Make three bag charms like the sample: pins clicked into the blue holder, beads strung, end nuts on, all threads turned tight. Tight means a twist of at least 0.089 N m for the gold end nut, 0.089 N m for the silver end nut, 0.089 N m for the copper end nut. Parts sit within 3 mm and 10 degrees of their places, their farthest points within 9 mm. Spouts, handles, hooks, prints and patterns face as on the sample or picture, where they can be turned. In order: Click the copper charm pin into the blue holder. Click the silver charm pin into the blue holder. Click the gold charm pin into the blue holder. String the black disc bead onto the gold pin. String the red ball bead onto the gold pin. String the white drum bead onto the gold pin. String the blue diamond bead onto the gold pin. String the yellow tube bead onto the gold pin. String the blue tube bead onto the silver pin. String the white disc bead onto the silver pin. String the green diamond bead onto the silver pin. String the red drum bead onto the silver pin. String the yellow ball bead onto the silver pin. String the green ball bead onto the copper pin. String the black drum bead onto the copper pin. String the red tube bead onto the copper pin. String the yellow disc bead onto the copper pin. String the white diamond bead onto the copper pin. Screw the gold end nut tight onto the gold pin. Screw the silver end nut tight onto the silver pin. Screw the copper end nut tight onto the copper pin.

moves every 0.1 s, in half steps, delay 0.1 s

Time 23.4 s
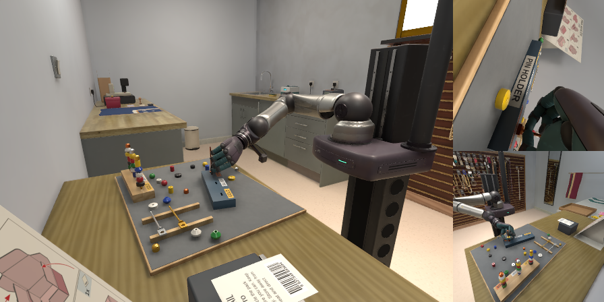C517 R486571431413550494503494400000t518538606i519551608m506544567r490542560l478541554e572531536

R534468499501502497500t500494500i499506500
R531464482499510487500t499488501i498515500m500500502r500500502l500500502
R518470462497520474500t499492500i498513500m500500505r500498503
R496482443497526465500r500498504l501498505
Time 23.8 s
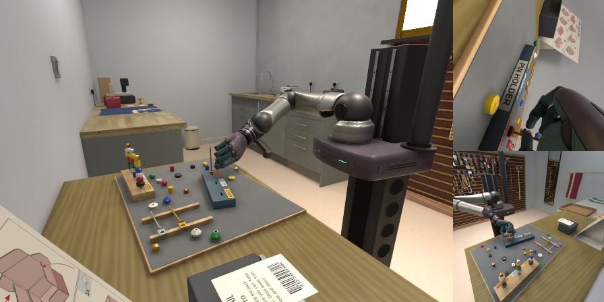C517 R490567430414552496501494400004t518532606i518558608m506544567r490542560l478541554e574527537

R482494435496530461500m500500505r500498503l501498503
R472502433495530462500r500500502l501499503
R469504433493530463500m500500503r500500502l500500502
R468506435491530464500
